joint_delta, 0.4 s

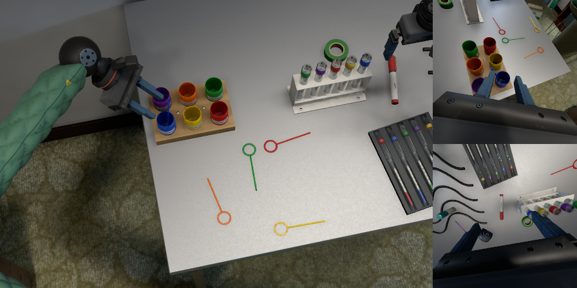R joints 99 65 -89 112 -83 97 -132, 699 -373 241, 0 0 -100, 0 100 0, 110. L joints 78 54 -79 99 -52 81 -79, 732 213 140, -35 -62 -70, -87 50 -1, 41. Torso joints 590. Camera 126 167 1417, 35 -6 -93, -20 -98 -2

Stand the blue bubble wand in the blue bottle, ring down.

L538506514460528559495529
